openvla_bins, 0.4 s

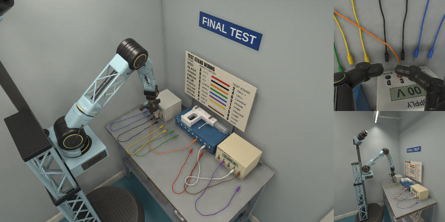R -105 35 1739, 1 63 78, -51 -67 55, 20, tips 0 -23 158, 30 124 157, 0 21 160, -30 125 157. Camera 1326, -4 -72 -69

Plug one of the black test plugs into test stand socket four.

129 160 160 120 107 101 34 128 128 128 128 128 128 128 128 128 128 128 128
